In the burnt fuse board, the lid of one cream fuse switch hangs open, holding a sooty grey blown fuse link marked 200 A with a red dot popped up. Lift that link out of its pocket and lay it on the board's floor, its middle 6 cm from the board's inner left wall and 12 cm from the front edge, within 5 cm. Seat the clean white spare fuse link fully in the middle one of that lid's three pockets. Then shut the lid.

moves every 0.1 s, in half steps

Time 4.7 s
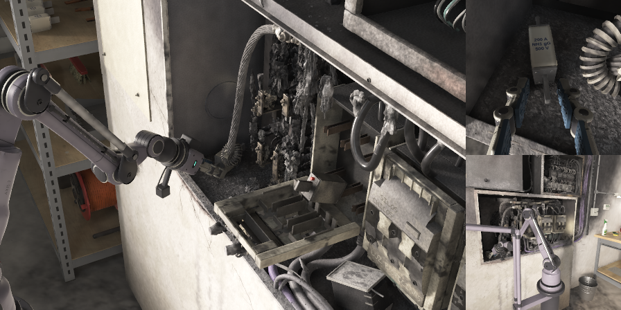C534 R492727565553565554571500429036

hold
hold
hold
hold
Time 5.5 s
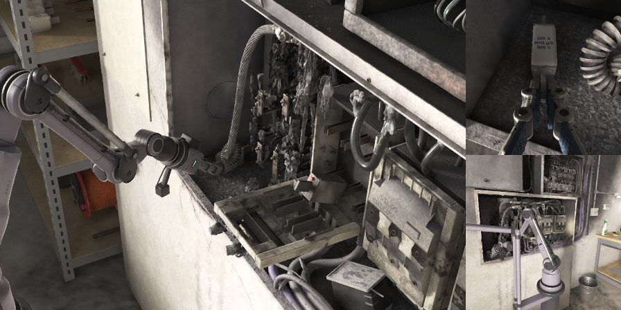C534 R492727566554565553569500428005

R507496548500536500500
R518500541502522498500
R515502525502510498500
R505500510
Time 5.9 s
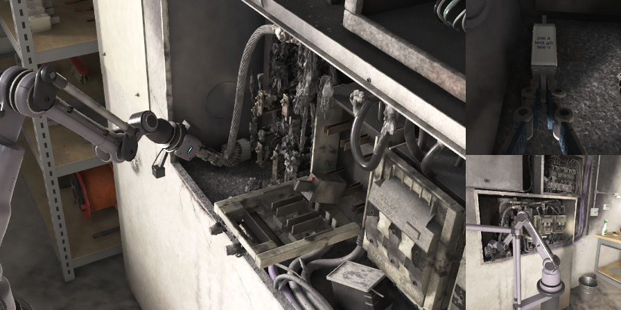C534 R494727575565565538550500414005

hold
hold
R500500500500500500520
hold
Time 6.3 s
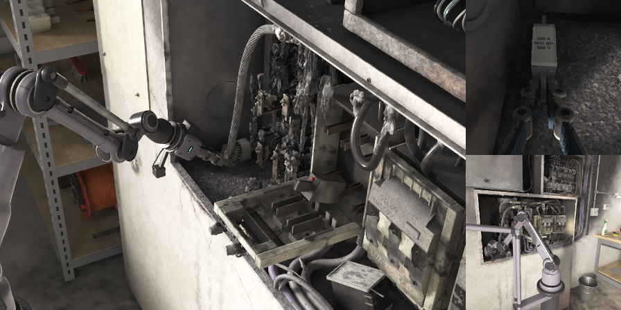C534 R494727576565565538551500414013

hold
R500500500
R496496498
R483490491
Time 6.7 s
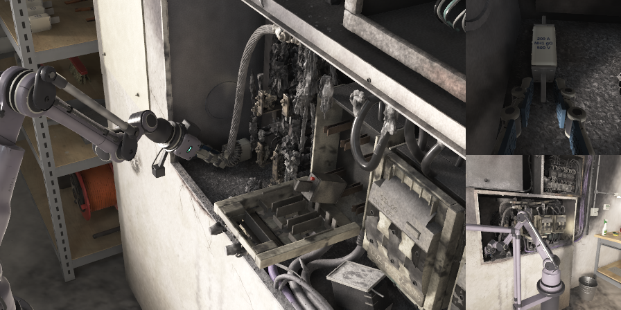C534 R494726575565565538551500414026

R469478480498500502500
R458462468496496506500
R452442461491494515500
R449422447485490523500
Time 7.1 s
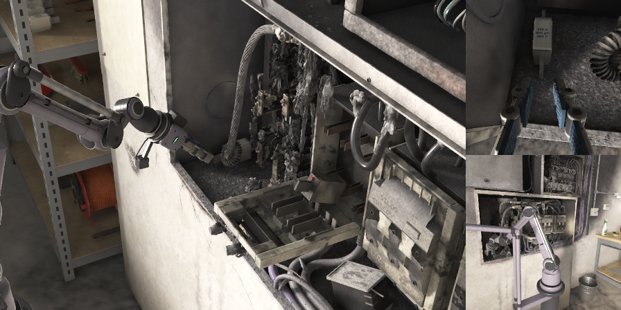C534 R484716568559572537553500415026

R454412433483490525500
R467412418487494519500
R481418407493500512500
R492426402496504506500
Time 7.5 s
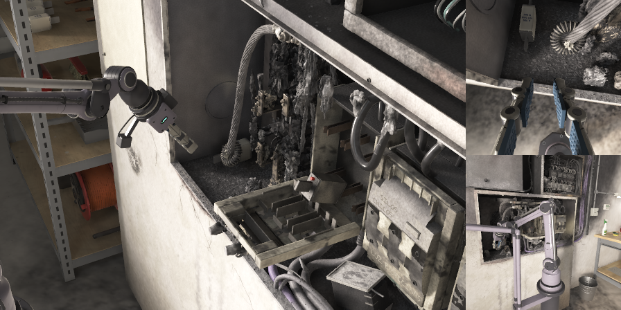C534 R477699551548582533556500417026

R506430395498506502500
R520438391498506502500
R532446390498506502500
R544452389498506502500
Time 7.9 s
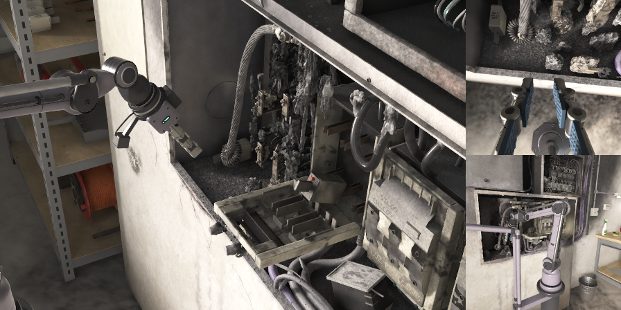C534 R481684525547584529553500415026

R550460391496506504500
R556464391496506504500
R558466393498506502500
R560466390498506502500
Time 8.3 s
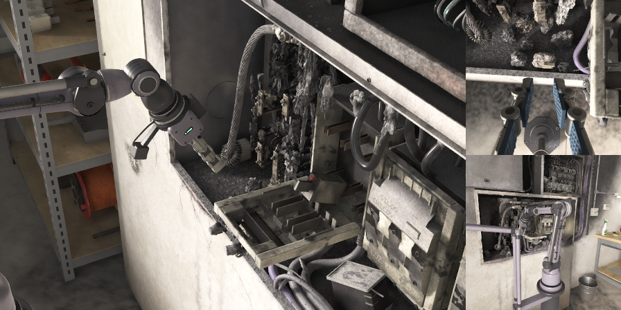C534 R493676501545585526549501413026

R564468392496506502500
R568474398496506502500
R577482401
R589490409
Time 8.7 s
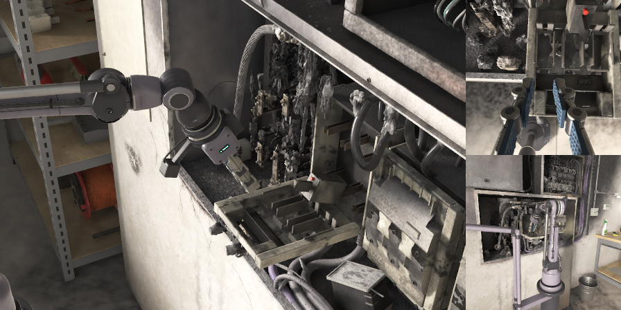C534 R509670478544587524547501412026

R580496429498502498500
R542500464
hold
hold
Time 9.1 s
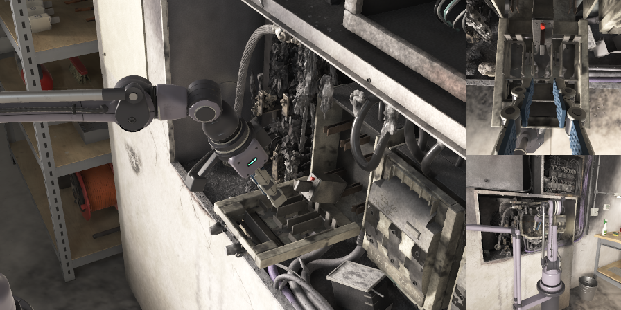C534 R517670471544587523546500411026

hold
hold
hold
R500500502
hold
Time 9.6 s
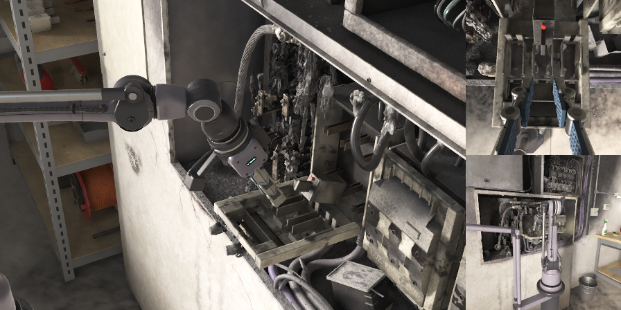C534 R517670471545586523546500411026

hold
R527502514500500502524
R554504529498500504500
R562506537498502504500
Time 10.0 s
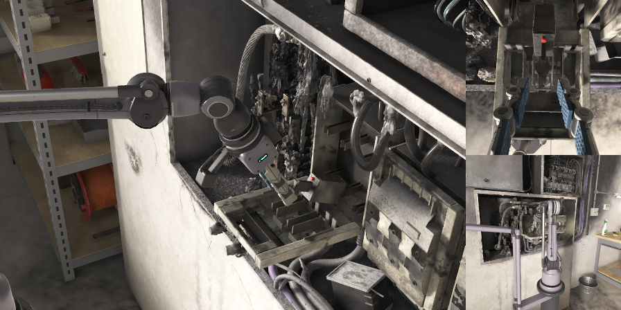C534 R523670474543587522546500411048

R560508535498502504500
R558512531
R552516529
R543516524500500500500
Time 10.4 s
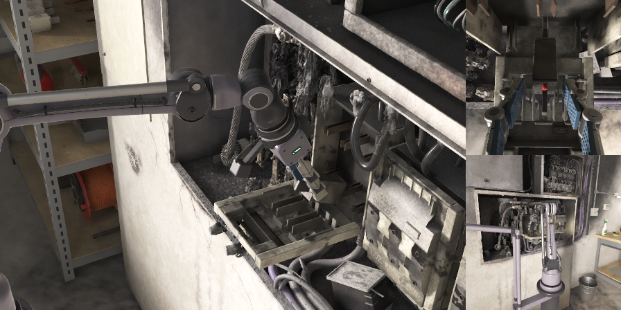C534 R534673481542588521545500411050

R531512516
R517506509
hold
hold
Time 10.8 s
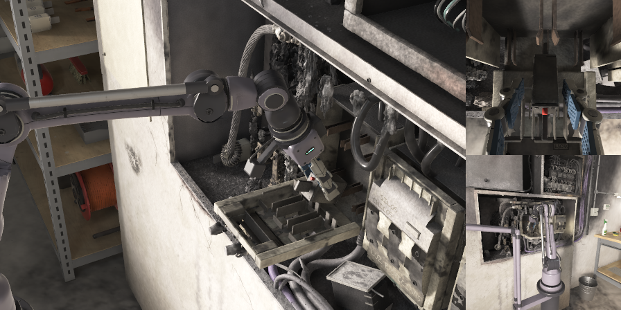C534 R540675484542588521545500411050

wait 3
R500500498
hold
R500500498
hold
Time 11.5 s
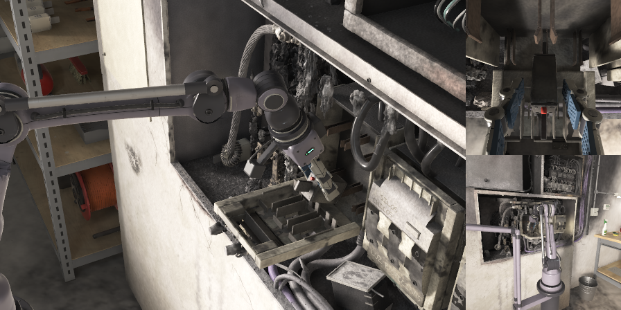C534 R540675483542588521545500411050

hold
R500500500500500500466
hold
hold
hold
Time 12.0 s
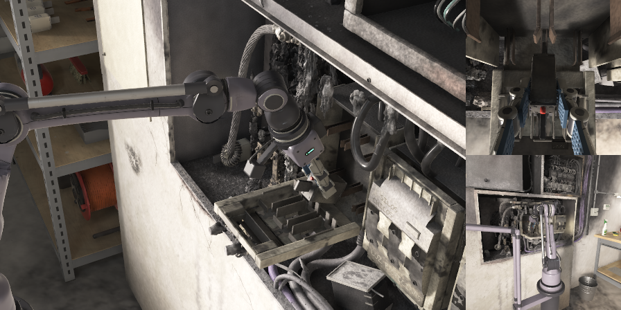C534 R540675483542588521545500411030

hold
hold
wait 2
R484484493
R463470482
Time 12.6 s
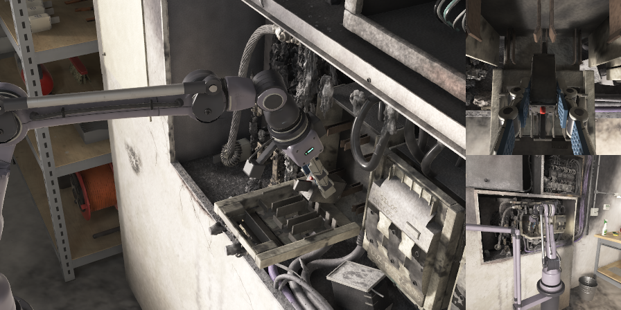C534 R539674482542588521545500411029

R440464469502500498500
R420464459502500496500
R405472455504500492500
R398484466506500492500
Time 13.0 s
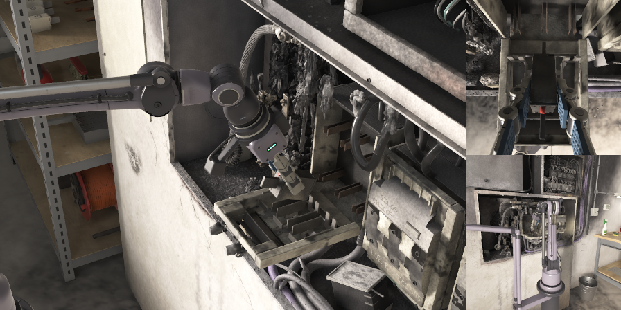C534 R522667475545587523545500411029

R400500502505500490500
R408514541505500490500
R420522571503500490500
R433526586504500492500
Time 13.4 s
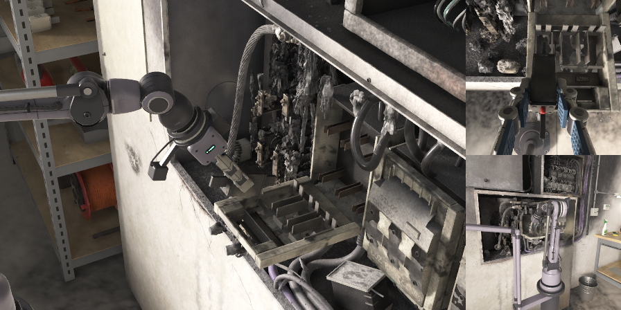C534 R503668479551582525545500411029

R439528592506500492500
R439530592506498492500
R441538592506498492500
R445544591506498494500
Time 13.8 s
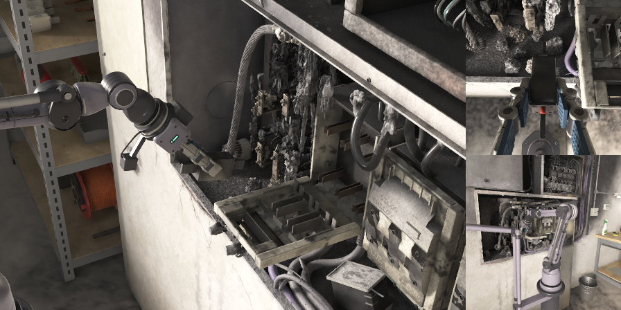C534 R490675499557578527545499411029

R451550589506498494500
R455558587506500494500
R461564586506500494500
R463568584504498494500
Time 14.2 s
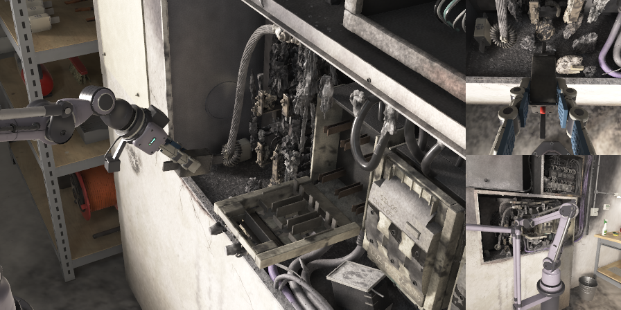C534 R479690521562572531545499411029

R465570582504498496500
R468564574504498496500
R481538545
R493512514
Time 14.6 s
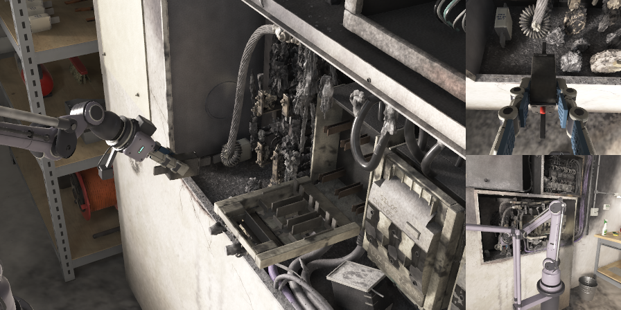C534 R473702536564569533546500411029

hold
R502498498
hold
hold
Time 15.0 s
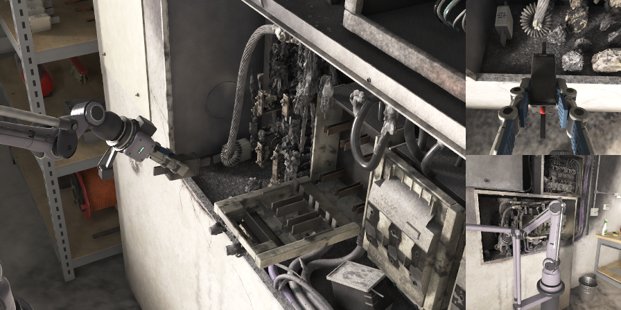C534 R473703537564570533546500411029

R492516535504500492500
R488534567507502486500
R498544576507502486500
R516550567506500492500
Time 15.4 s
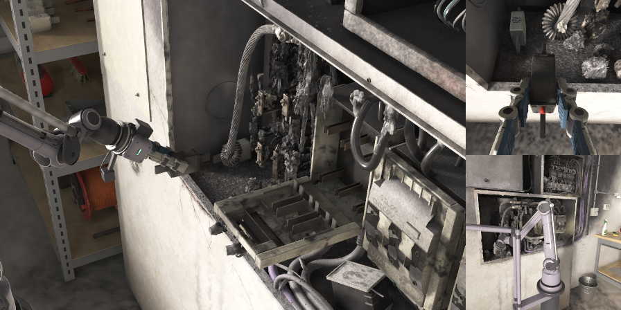C534 R472709548570563535545499411029

R539550552504500496500
R559550543
R568538536
R566524534
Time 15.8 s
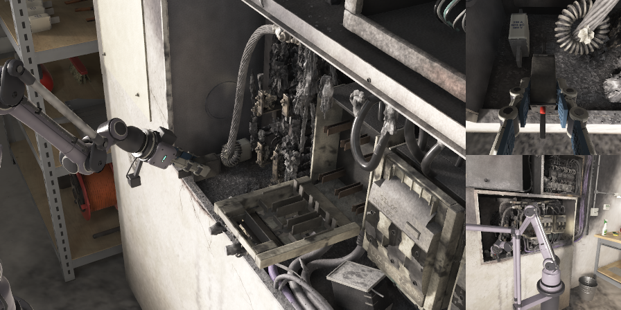C534 R486720559571561536545500411029

R558518529
R547514523
R533514518
R523514511
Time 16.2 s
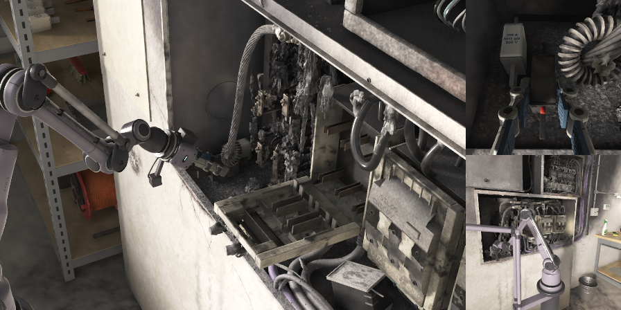C534 R495724564571561536545500411029

R512508505
R504504502500500500500
hold
hold
R500500500
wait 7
